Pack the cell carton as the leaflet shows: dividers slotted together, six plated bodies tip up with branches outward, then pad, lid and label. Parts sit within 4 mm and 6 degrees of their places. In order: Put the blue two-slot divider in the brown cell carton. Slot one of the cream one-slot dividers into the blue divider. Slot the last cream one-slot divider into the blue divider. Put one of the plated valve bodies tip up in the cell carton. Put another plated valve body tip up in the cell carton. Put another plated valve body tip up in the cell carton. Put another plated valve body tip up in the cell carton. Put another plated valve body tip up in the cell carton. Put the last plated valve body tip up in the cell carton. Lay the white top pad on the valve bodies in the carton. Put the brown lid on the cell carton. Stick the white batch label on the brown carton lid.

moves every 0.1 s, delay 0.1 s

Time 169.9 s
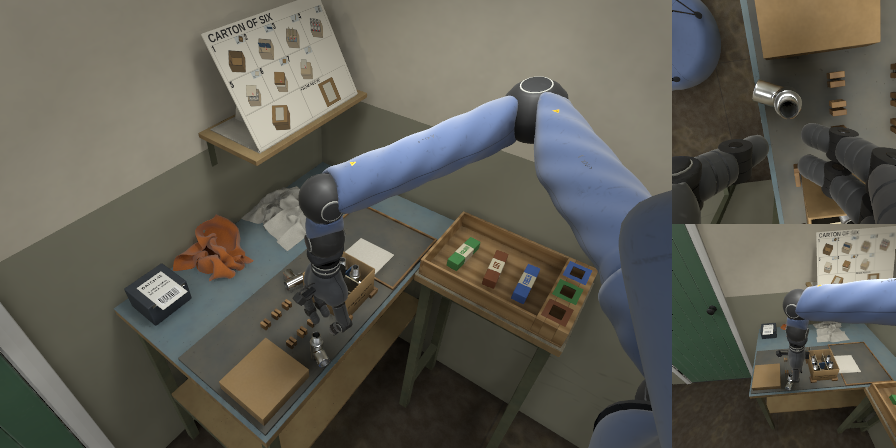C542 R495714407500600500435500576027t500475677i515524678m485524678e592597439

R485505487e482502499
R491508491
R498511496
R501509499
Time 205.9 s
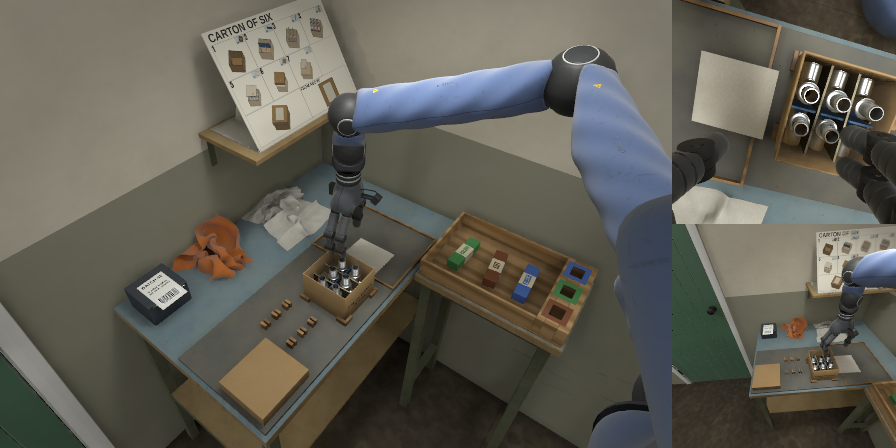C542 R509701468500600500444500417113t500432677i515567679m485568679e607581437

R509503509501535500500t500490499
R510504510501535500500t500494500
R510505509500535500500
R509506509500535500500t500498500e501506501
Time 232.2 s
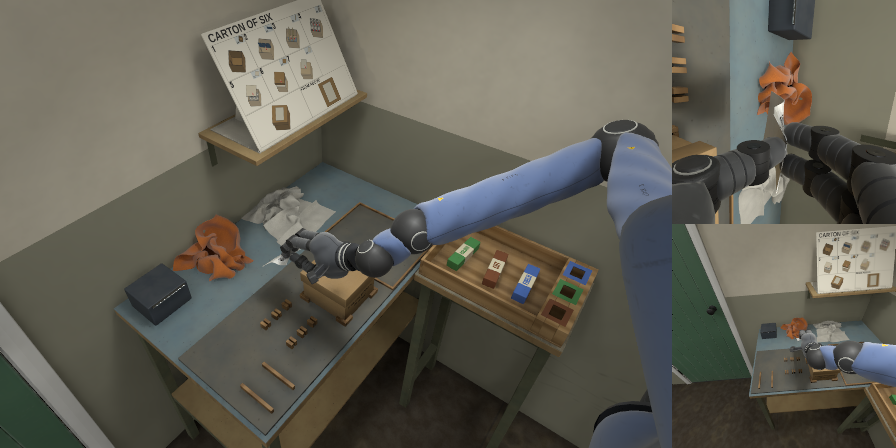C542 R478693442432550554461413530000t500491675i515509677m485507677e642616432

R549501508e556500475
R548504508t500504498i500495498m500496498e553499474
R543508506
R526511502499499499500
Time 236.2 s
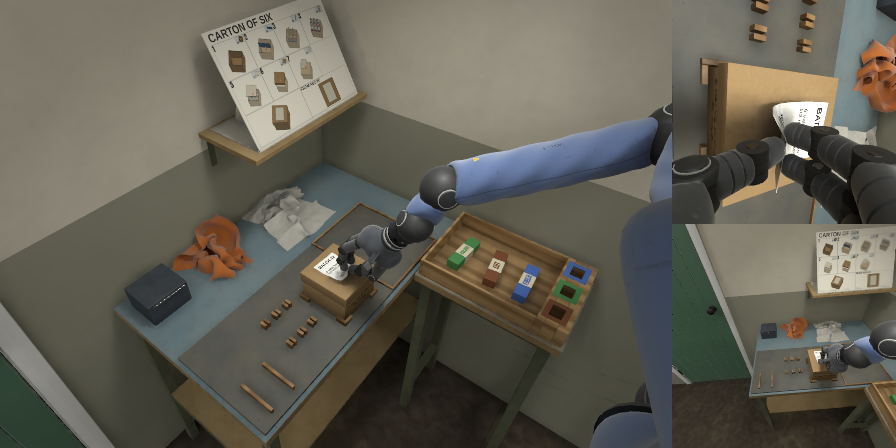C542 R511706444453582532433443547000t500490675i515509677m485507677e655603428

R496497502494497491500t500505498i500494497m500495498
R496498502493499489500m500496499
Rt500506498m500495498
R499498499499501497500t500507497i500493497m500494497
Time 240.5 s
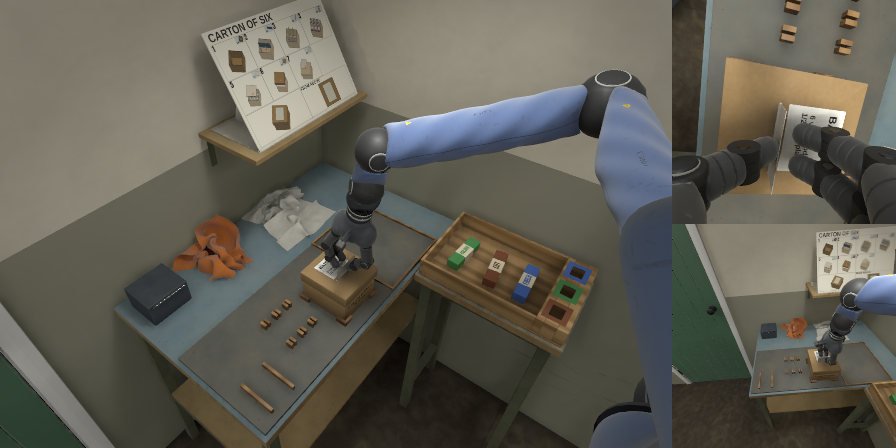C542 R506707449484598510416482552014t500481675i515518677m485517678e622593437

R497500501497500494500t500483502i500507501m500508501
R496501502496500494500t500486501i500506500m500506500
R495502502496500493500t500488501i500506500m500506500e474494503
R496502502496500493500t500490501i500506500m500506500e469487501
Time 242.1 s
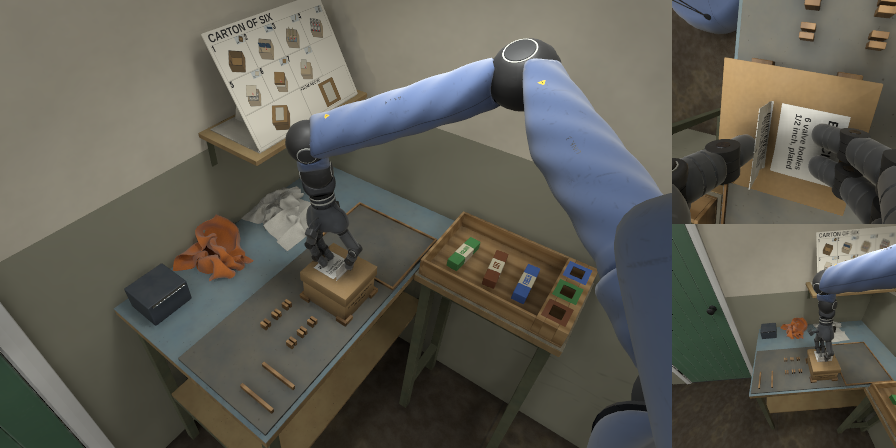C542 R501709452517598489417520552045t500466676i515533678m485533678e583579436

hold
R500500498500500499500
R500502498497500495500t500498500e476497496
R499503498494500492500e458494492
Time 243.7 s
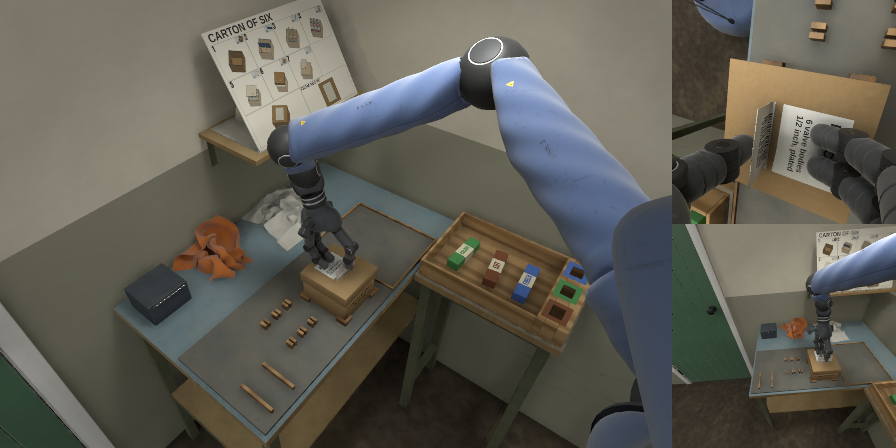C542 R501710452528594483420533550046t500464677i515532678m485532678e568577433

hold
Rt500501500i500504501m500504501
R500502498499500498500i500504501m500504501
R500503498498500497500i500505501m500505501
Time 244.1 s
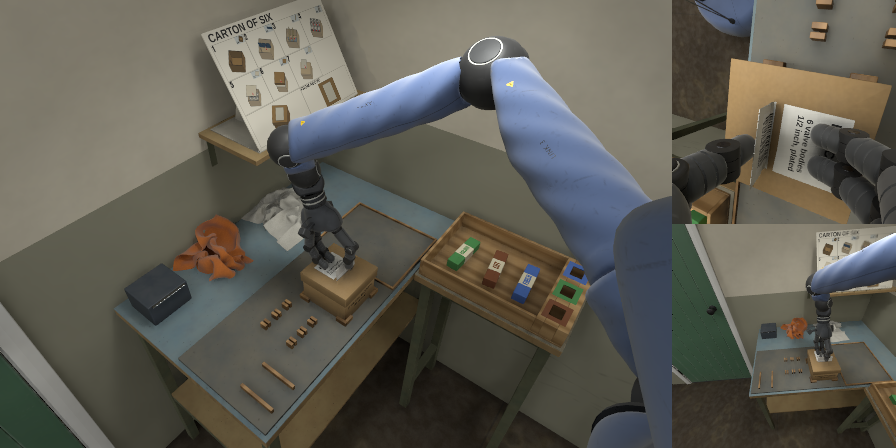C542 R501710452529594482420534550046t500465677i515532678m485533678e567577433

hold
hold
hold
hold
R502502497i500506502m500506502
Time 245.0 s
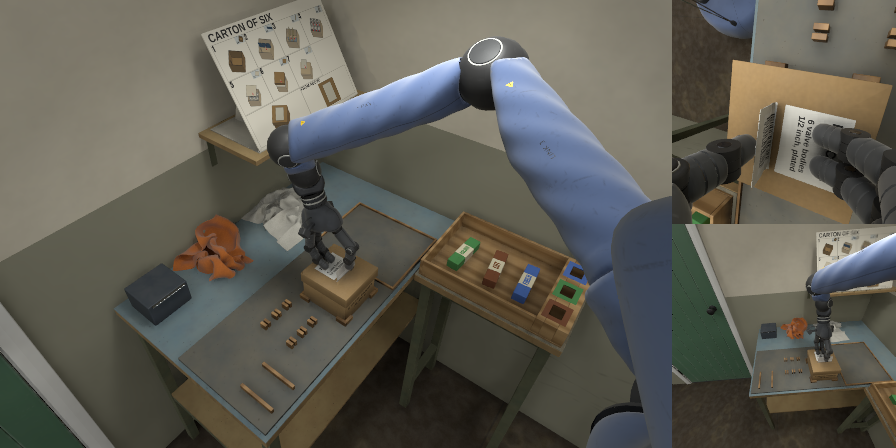C542 R502710451527595482421532552049t500465677i515536679m485536679e573577434

R517500487502504503500m500501501
R519499485503505503500i500501500
R519499484503504503500i500499500m500499500
R518498484502503503500i500498500m500497499
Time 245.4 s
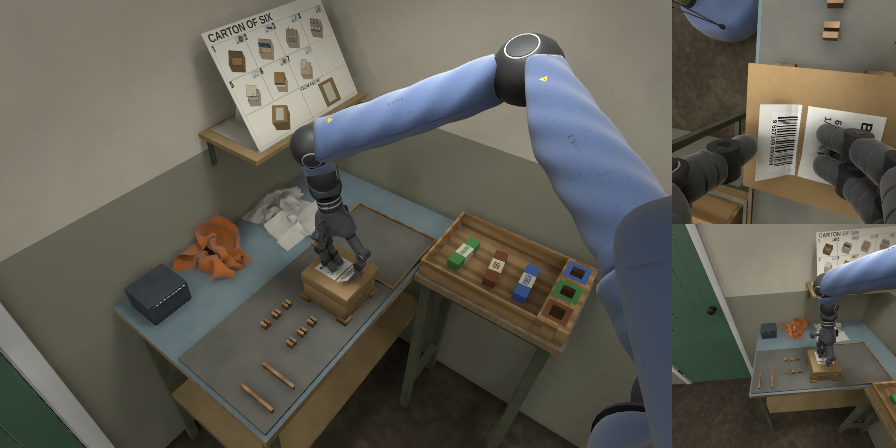C542 R509710447521597485422526557050t500465677i515538679m485538679e585577436

R516498486i500496499
R514499487m500497499
R511500489
R508501492
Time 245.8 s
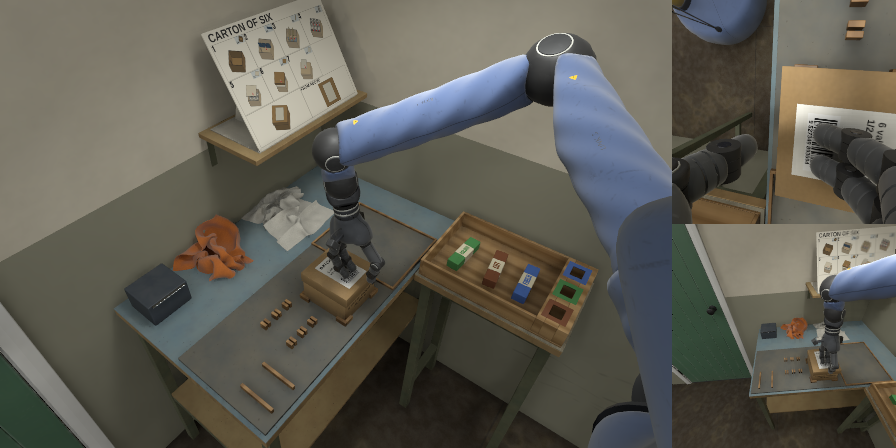C542 R517710440518597487423523560047t500465677i515534678m485535678e598577436

R502502497
R494502503
R486502509
R480502514
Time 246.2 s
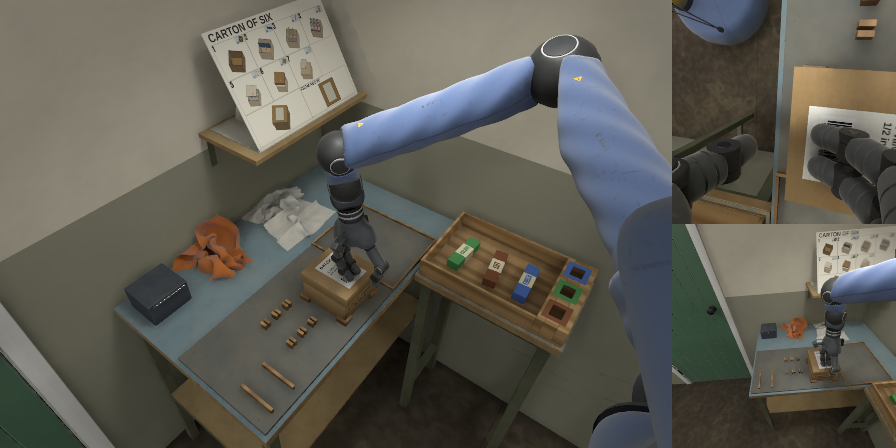C542 R517711440518597486423523560044t500465677i515532678m485532678e598578437

R477503517
R476505517i500505501m500505501
R477505517i500507502m500507502
R478505517i500510503m500510503
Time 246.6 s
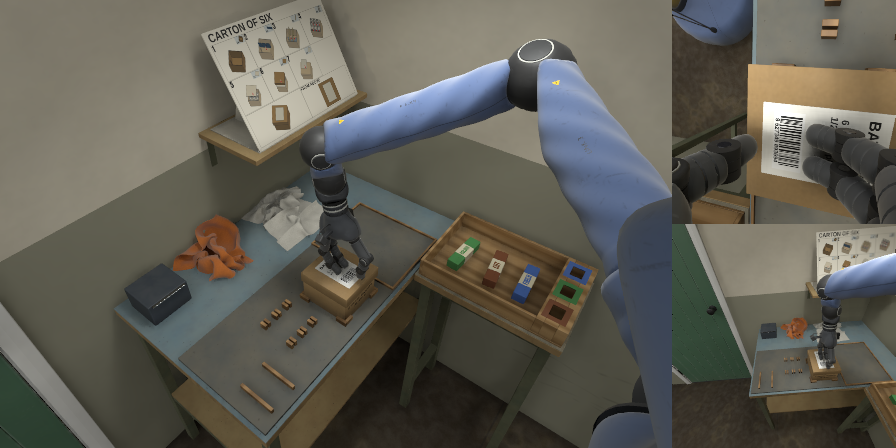C542 R507712448518597486423523560039t500465677i515527676m485527676e585580436

R482506514i500511503m500512503
R487506509i500513504m500514504
R492506505i500515504m500516504
R497505502i500515504m500516504
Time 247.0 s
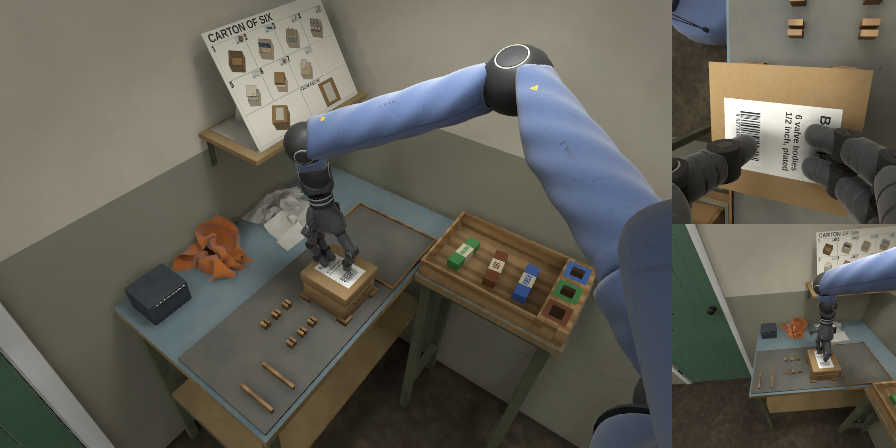C542 R500712453518597486423523560040t500465677i515527676m485527676e579582436

Ri500517504m500517504
Ri500519504m500518504
Ri500520504m500519504
R500502499i500520504m500520504
R500496499i500520504m500520504
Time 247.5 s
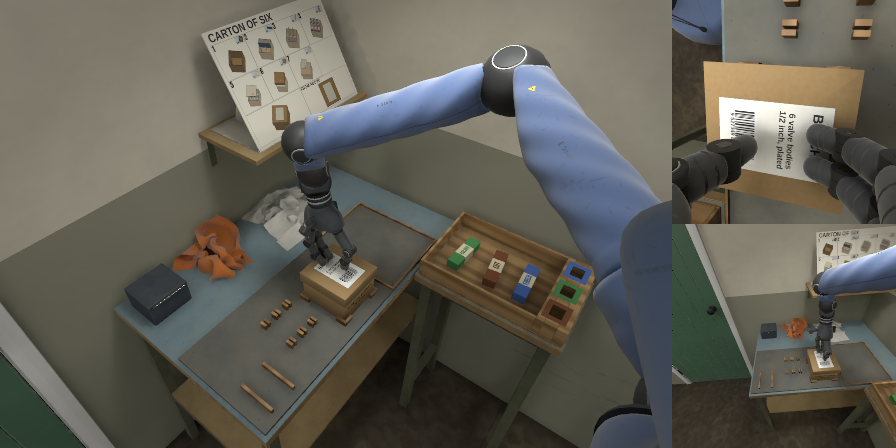C542 R499712454518598486423522560042t500465677i515529677m485529677e578582436

R502486496501500501500i500518503m500518503
R508474492504500504500m500511502e528484500
R513463488506500508500t500491500i500505499m500505499e545478499
R515458485507500510500t500482500i500505498m500505498e553481498
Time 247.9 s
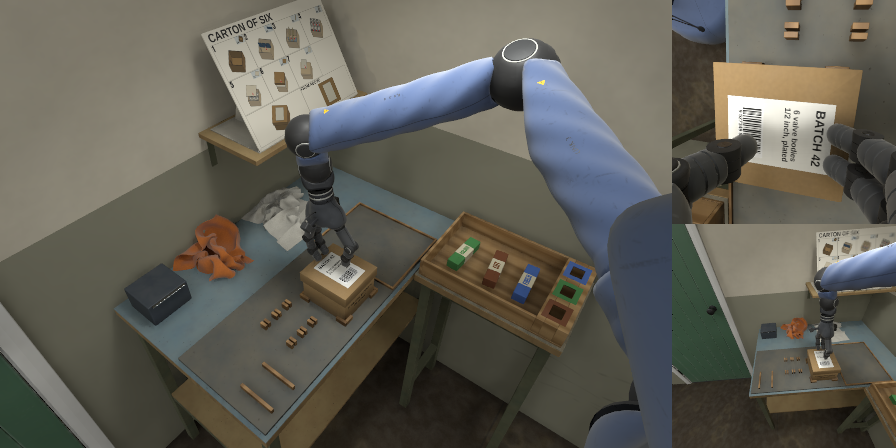C542 R501704453513599491422516561062t500465677i515549681m485549681e592574436

R514463486506501509500t500480500i500507498m500507498e547487497
R510473490505501506500i500505498m500506498
R504484494503500504500i500503499m500503499
R500494497
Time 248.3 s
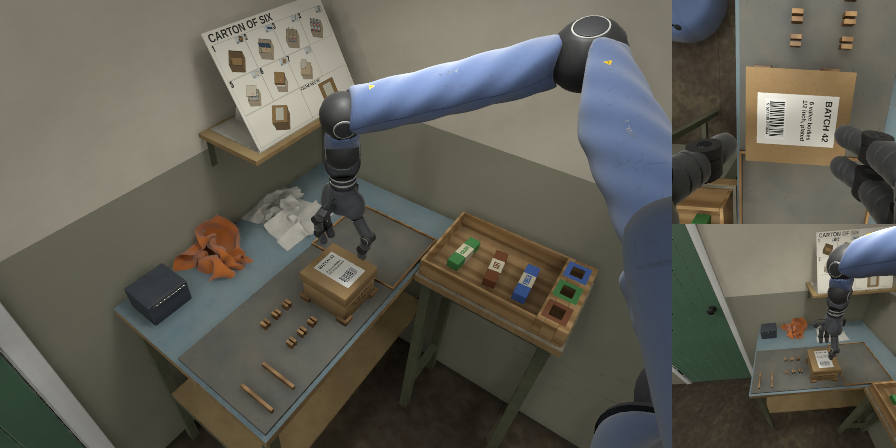C542 R506690448501600500422501562087t500445677i515555679m485555679e606569434

R500498498
hold
hold
hold
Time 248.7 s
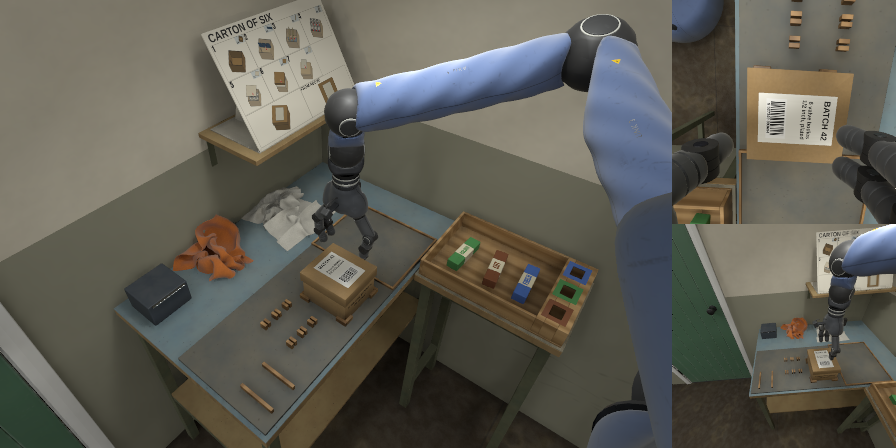C542 R506689448500600500421500562089t500444677i515555678m485555678e609569434

hold
R500498498
hold
hold
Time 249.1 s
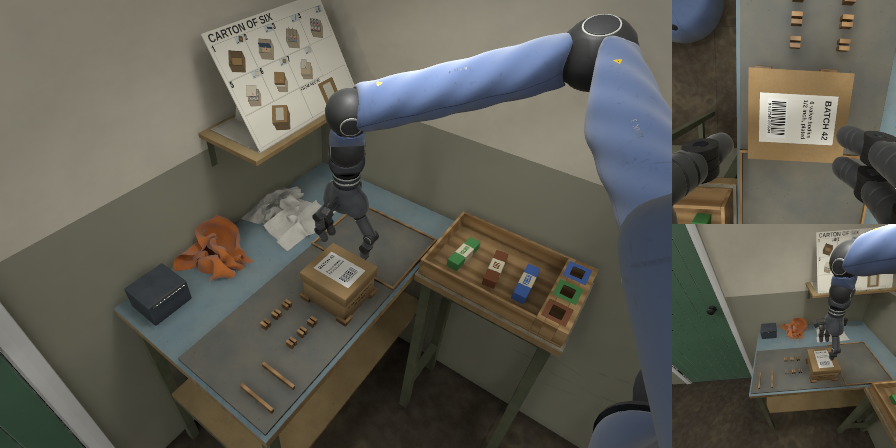C542 R507689448500600500421500562089t500444677i515555678m485555678e609569434

hold
hold
hold
hold
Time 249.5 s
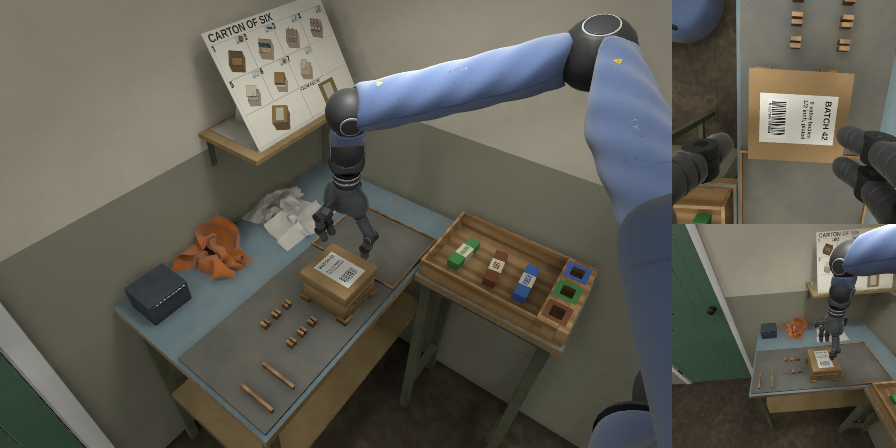C542 R507689448500600500421500562089t500444677i515555678m485555678e609569434

hold
hold
hold
hold
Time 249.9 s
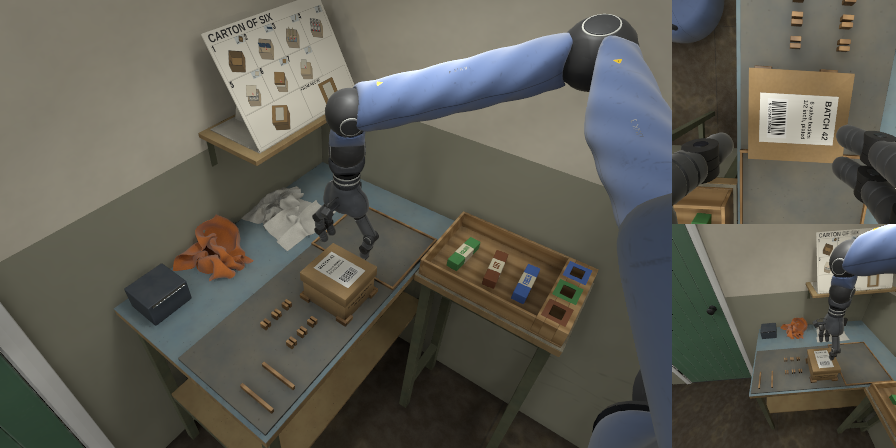C542 R507689448500600500421500562089t500444677i515555678m485555678e609569434

done
